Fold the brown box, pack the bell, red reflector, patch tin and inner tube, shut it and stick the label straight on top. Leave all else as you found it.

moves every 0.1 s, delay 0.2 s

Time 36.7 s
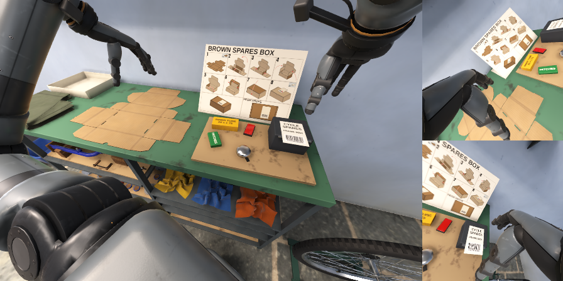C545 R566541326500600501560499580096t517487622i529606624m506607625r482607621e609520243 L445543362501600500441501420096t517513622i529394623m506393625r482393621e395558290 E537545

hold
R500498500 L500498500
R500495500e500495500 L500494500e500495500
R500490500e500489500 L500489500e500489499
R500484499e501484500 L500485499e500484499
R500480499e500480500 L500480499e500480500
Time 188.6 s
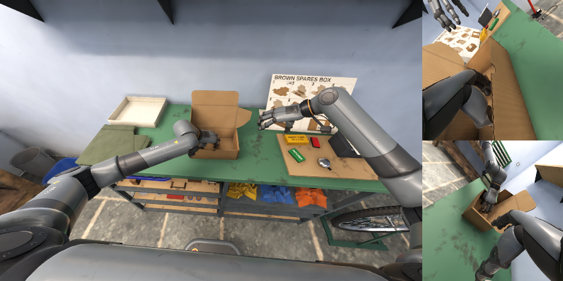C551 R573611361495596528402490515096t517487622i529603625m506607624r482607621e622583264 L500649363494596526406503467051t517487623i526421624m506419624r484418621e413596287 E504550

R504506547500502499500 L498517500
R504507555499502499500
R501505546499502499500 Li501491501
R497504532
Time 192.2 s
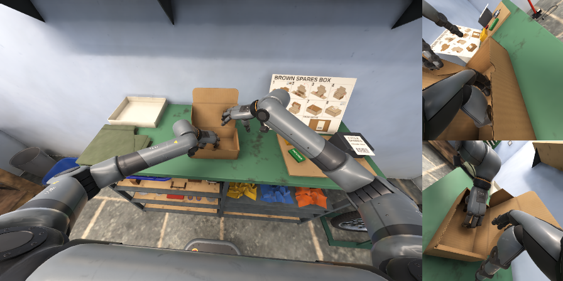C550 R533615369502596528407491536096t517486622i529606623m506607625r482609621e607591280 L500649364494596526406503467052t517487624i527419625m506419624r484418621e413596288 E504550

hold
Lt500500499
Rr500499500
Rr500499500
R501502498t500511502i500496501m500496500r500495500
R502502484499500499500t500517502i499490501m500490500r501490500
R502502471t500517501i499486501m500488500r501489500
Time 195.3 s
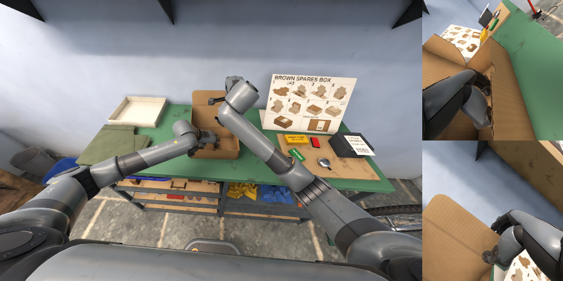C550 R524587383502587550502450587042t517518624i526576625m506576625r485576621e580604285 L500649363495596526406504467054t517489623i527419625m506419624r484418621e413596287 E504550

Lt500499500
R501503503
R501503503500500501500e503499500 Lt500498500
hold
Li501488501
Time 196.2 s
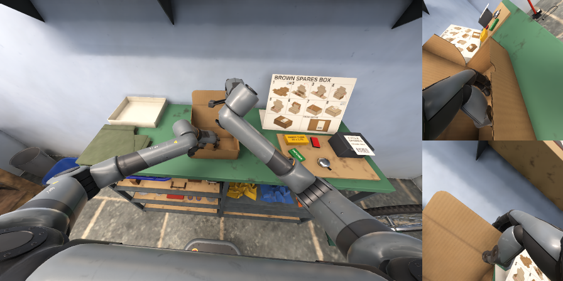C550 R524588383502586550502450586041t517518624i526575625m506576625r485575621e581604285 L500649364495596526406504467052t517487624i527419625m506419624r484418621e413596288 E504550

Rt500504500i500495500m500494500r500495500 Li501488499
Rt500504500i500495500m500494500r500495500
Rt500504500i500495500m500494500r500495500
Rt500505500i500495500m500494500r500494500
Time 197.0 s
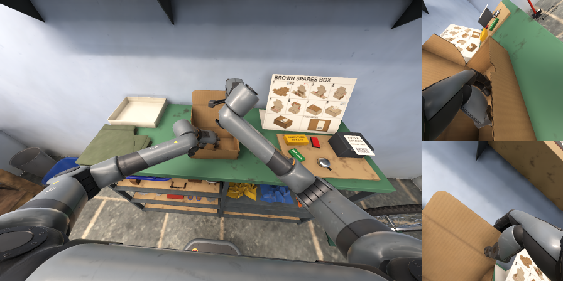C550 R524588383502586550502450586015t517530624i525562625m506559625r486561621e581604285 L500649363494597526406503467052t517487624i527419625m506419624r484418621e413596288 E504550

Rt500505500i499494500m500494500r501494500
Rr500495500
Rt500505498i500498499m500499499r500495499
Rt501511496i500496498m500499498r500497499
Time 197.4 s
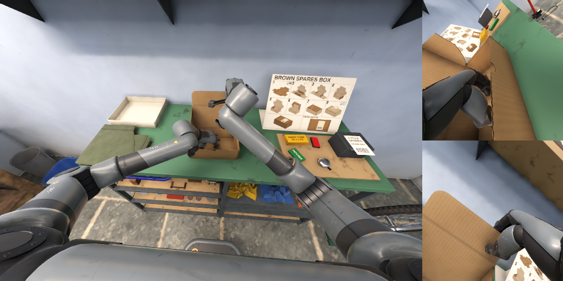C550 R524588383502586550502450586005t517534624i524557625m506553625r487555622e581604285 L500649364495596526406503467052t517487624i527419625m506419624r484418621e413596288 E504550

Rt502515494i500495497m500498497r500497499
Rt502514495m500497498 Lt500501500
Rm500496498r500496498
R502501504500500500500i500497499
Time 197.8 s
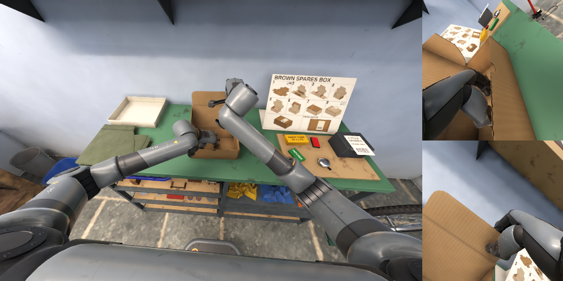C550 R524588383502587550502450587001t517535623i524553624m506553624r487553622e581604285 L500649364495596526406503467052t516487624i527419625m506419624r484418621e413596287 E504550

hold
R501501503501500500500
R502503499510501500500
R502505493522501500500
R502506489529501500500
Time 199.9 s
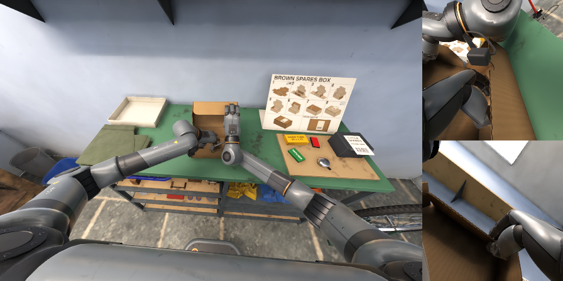C550 R524603385502502600500400502001t517538622i524555625m506556626r487554621e585610277 L500650365494596526406503467054t517487623i527414625m506419624r484418621e413597288 E504550

L500519499t501492500i499507500m500502500
R502507502m500490496 L499519500t501488499i499510500m500504500
R502501493496501501500 Lt502489499
R501495486495500501500 L497520500t502493500m500501500
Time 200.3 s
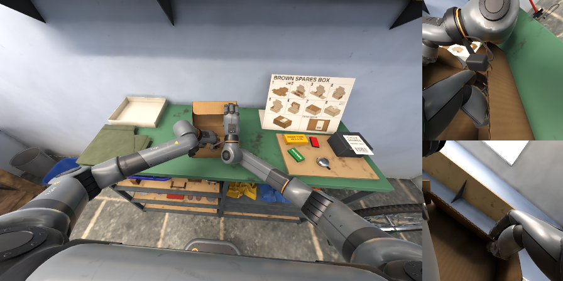C550 R524603385502502600500400502001t516538622i524555625m506556626r487554621e585610277 L500650364495596526406504467051t515485623i527414624m506421624r484418621e413597288 E504550

R501491482495500500500 L496519500t501500500m500499500
R501490485495501500500 Lt501503500m500498500
R501491491495501501500 Lt501504500i500505500
R500495496 Lt501504500m500498500
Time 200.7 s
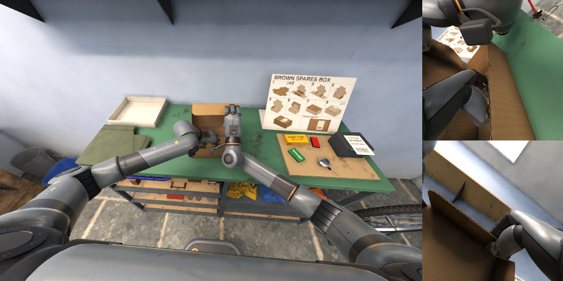C550 R524599377502507600500400507000t516538622i524554624m506554625r487553621e589611271 L501649364495596526406504467045t516480623i527416624m506422624r484418621e413597288 E504550

Lt501504501
L495518499i500503501
Rt503509497m500493496 Lt501505501
hold
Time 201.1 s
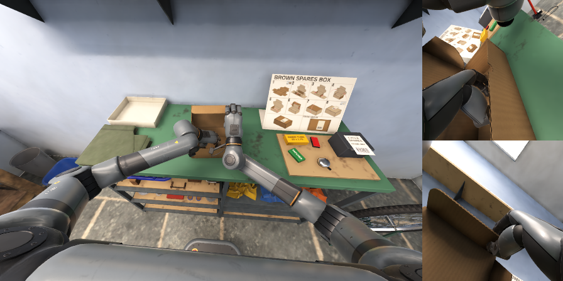C550 R524597374503510599500401510000t516538622i524553624m506553625r487554621e591612267 L501650364495596526406504467047t516481623i527417624m506420624r484418621e413597288 E504550

hold
hold
R499501503
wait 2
R498502502
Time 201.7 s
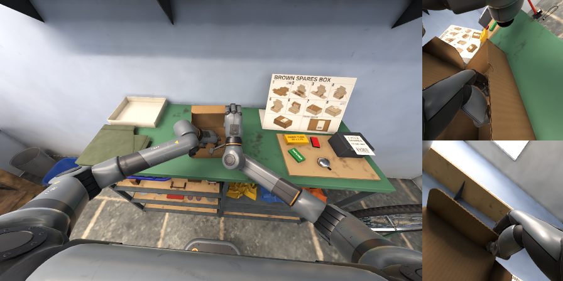C551 R524597374503510599500401510000t517538622i524553624m506553625r487554621e591612267 L501649364495596526406504467047t516482623i527418624m506420624r484418621e413597288 E504550

hold
R499502502t501505499i500498500m500496498r500498499 Lt501505500
R499501501499500500500t500501500i500499500m500499500r500499500 Lt501506500i500500501m500498500r500499500
R499501500498500500500t500499500i500501500m500501500r500501500 Lt501508500i500499500m500497500r500498500
R499501499t501499500i500502500m500502500r500502500 Li500498500m500496500r500497500
R499501498498500500500t501498500i500502500r500502500 Lt501507501
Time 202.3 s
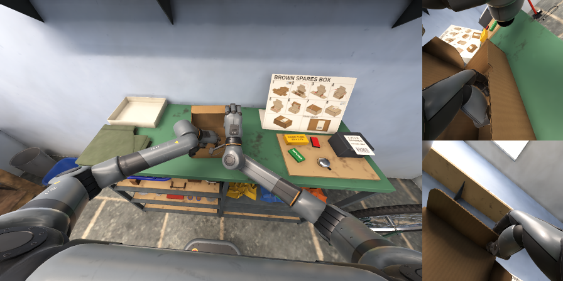C551 R524597373503510599500401510000t516537623i524553625m506553626r487554621e591612267 L501649364495596526406504467049t516484623i527418624m506419624r484418621e413597287 E504550

R499500496496500500500t500498500i500503500m500502500r500503500 Lt501508501i500498501
R500498491494500501500t500492500i501508500m500510499r499508499 Lt501509501
R500495484492500501500t500486500i501514500m500510498r499510499 Lt502510500
R501494479489500500500t500482501i502518500m500513499r499513500 Lt502509500
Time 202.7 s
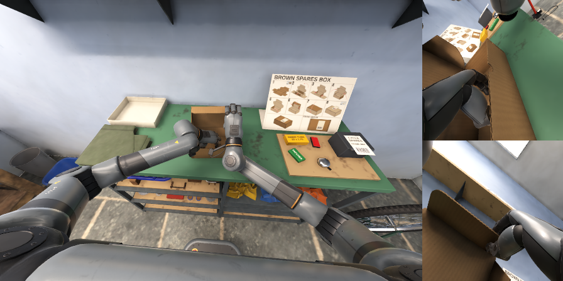C551 R523596371503514599500401514005t517535623i524556625m506556626r487557621e592613265 L501649363495596526406503467053t516485623i527417624m506415624r484416621e413597288 E504550

R503493475486500500500t500482501i502518500m500514500r499516501 Lt502508500i500498501
R506493475484499500500t500489500m500514500r499511501 Lt502506500i500498501
R511494480482498500500t500495500m500510500r499509500
R515497485481497500500 L495513499t502504500i500498501
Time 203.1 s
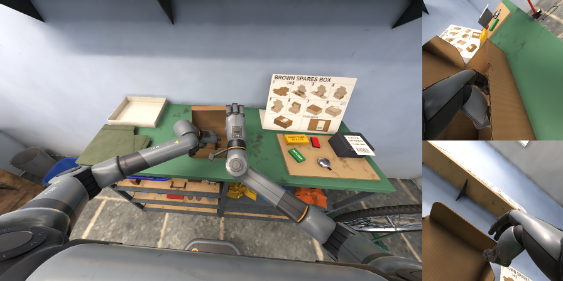C551 R524594361502530595501405530040t517517624i526575625m506571624r485572621e594616255 L501649364495596526405504468059t516492623i527416624m506415624r484416621e413597288 E504550

R517499488481497500500e514494489 L495498497t502503500
R518499489481497499500 L497479496t500498500i500502500
R519499489482496499500 L500456497t499488500i499508499m500502500
R520501489482494498500 L499448495t500479499i499511499m500505500
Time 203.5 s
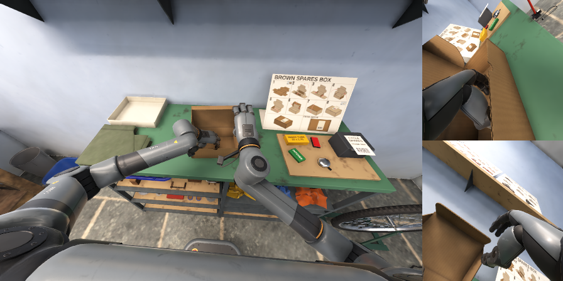C551 R530592352498555583499417555052t517512624i527581624m506581624r484581621e598616246 L500649362494597524406502467066t518496624i527413625m506415624r484416621e412596287 E504550

R522505492482493497500 L497457494t499499500i500499500m500499500
R523508497483492497500 L493470494499499500500m500498500
R524510501483491496500 L484479493498496499500
R524510501483491496500 L474484490498494497500
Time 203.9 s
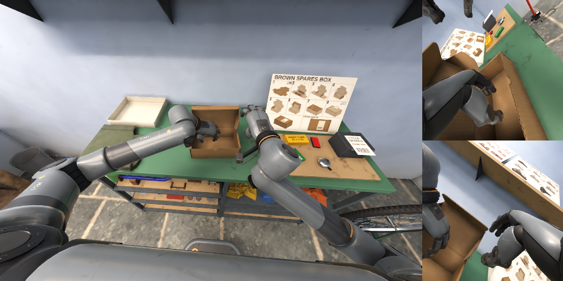C551 R540594347494578562489437577052t517512624i527581624m506581624r484581621e612606245 L499628360492597524406500467050t517485624i527419625m506417624r484416621e407588289 E504550

R524510499483491496500 L461483484497491496500
R524510498483491496500e526459501 L453481480496490495500
R524510499483491496500e523459502 L450481479496489495500
R522509500485492497500e516465503 L451481480496489495500
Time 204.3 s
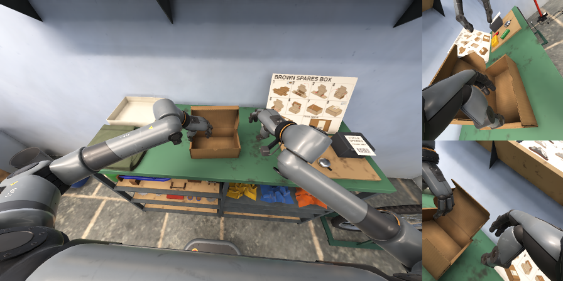C551 R551599346492591540474460588052t517512624i527581624m506581624r484581621e624590244 L485620353494598520410504457059t516491624i527416625m506415624r484416621e394582277 E504550

R518507501488494498500 L451482480495489495500
R512505500492496498500 L456484481495490496500
R507503499495498499500 L466487485497492497500
R504502499497499500500 L479492491498495498500
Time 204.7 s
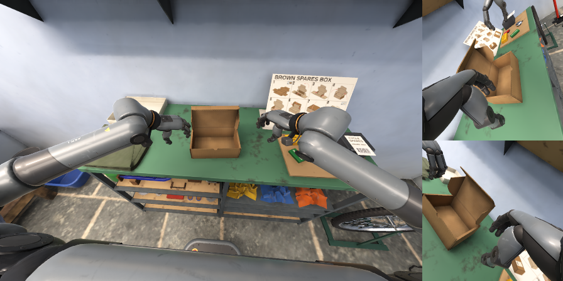C551 R560602346493598520463479590052t517512624i527581624m506581624r484581621e629578246 L464612344500599514419508442059t516491624i527416625m506415624r484416621e381566258 E504550

L491497497
hold
L499501501
hold
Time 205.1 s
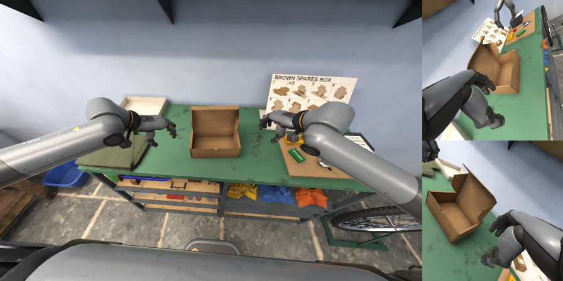C551 R561603346493598516461482590052t517512624i527581624m506581624r484581621e630577246 L457608341502599512422509438059t516491624i527416625m506415624r484416621e379560253 E504550

R500500499
hold
hold
R500500499 L500499499
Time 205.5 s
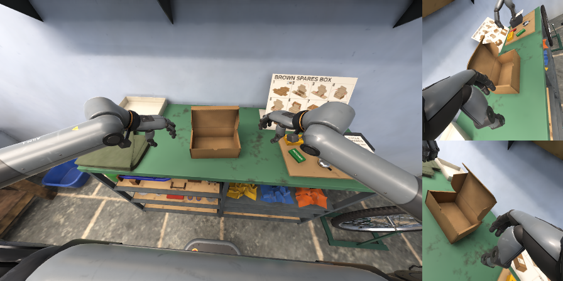C551 R561603345493598516461482590052t517512624i527581624m506581624r484581621e630577246 L457608341501599512422509437059t516491624i527416625m506415624r484416621e379559252 E504550

R500499498 L500498497
R501499497 L501498496
hold
L500500499
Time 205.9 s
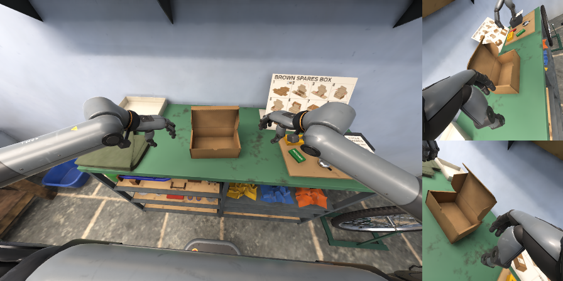C551 R561603345493598516461482590052t517512624i527581624m506581624r484581621e630577245 L456608340501599512422508437059t516491624i527416625m506415624r484416621e379559251 E504550

hold
hold
E494499
E473499
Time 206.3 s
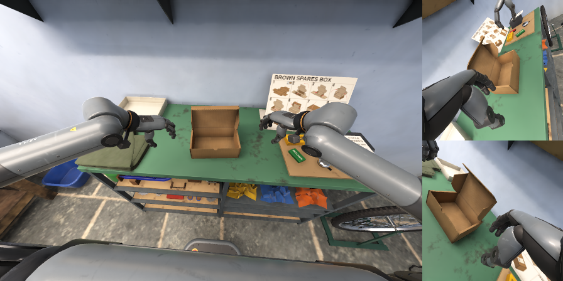C551 R561603345493598516461482590052t517512624i527581624m506581624r484581621e630576245 L457608340501599512422509437059t516491624i527416625m506415624r484416621e379558251 E504550

E443499
E416499
E407498
E420498
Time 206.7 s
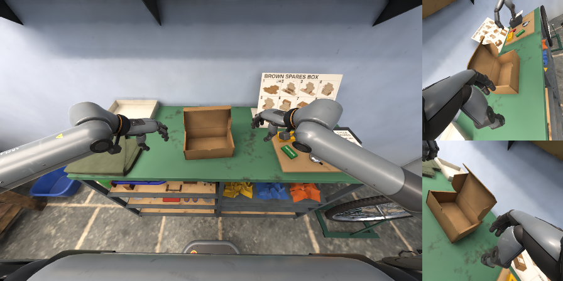C550 R550603349492598516452482586052t517512624i527581624m506581624r484581621e628576257 L446608334500599512429509430059t516491624i527416625m506415624r484416621e377558239 E498550

E449499
hold
hold
hold
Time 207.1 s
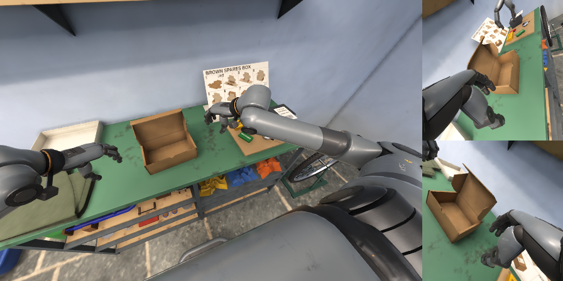C550 R506603357487598512426482564052t517512624i527581624m506581624r484581621e611577297 L414608307496599511457509410059t516491624i527416625m506415624r484416621e382559194 E478549

hold
hold
hold
R508503512499502499500t500497500i500503500m500503500r500503500
R517508525498505498500t500492500i501509500m500509500r499509500
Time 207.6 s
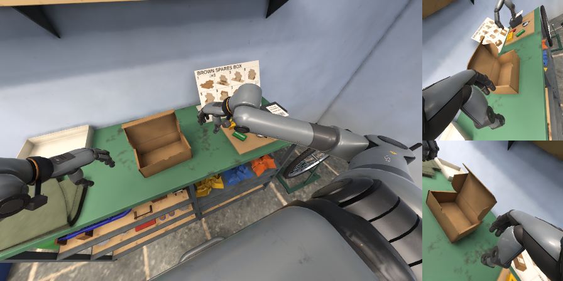C550 R502603357486598511424482562052t517512624i527581624m506581624r484581621e609577301 L412608304496599511460509409059t516491624i527416625m506415624r484416621e383559190 E476550

R526512537497508497500t500488500i501512500m500512500r499512500
R532515545497510497500
R535516548497511497500
R535516548497511497500
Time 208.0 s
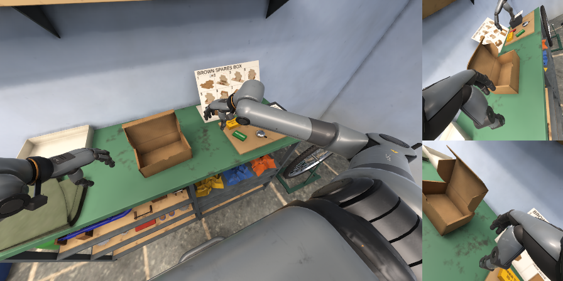C550 R511607370490599509429487569072t517503624i528591625m506591625r483591621e609575301 L412608304496599511460509409059t516491624i527416625m506415624r484416621e384559190 E476550

R534515548497511497500
R534516549497511497500
R533517547497511497500
R532519545497511497500
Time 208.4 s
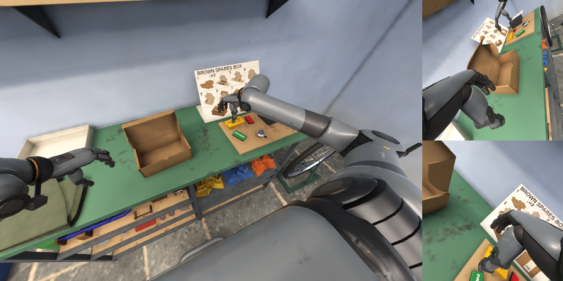C550 R526614391496600504441494580077t517500624i528593625m506593624r483593621e606576304 L412608304496599511460509409059t516491624i527416625m506415624r484416621e383559190 E476550

R524527534498508497500
R515534521500505498500
R507533509
R502526502
